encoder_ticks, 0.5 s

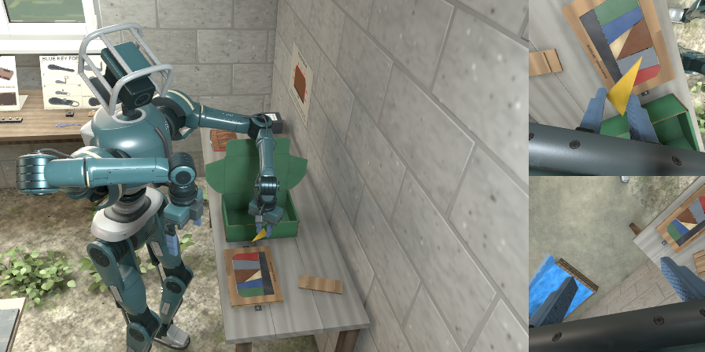R joints -19 132 35 108 -50 85 -143, 388 -285 1248, 0 0 -100, 0 100 0, 110. L joints 80 29 -94 93 -99 83 -32, 464 102 963, -2 2 -100, -99 13 2, 28. Torso joints 493. Base. Camera 845 -1004 2064, -27 76 -59, 92 38 6
1828,3553,2442,3279,1479,3020,416,110,2954,2374,983,3109,918,2997,1685,28,493,0,0,2048

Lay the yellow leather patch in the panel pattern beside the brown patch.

1828,3553,2442,3279,1480,3020,417,110,2806,2249,912,2910,814,2831,1528,23,493,0,0,2048
